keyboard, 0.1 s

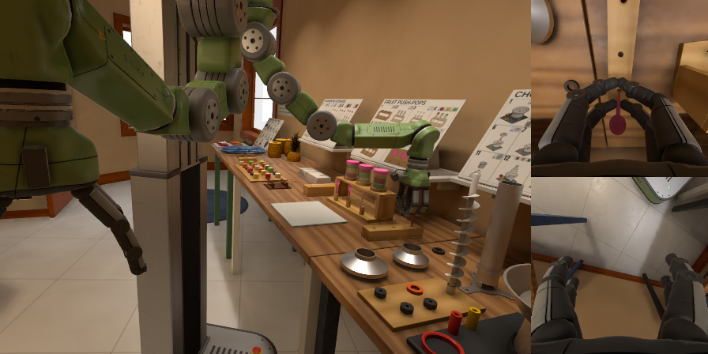R -203 177 269, 0 100 0, 83 0 55, 126, tips 18 -74 147, 18 74 147, -18 74 147, -18 -74 147. L 489 328 931, 0 100 0, -24 0 97, 0, tips 18 4 147, 18 -9 147, -18 -10 146, -18 8 146. Base. Camera 415, 1 24 97, 100 -5 0

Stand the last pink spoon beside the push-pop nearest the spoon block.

L> a8 r13 w8
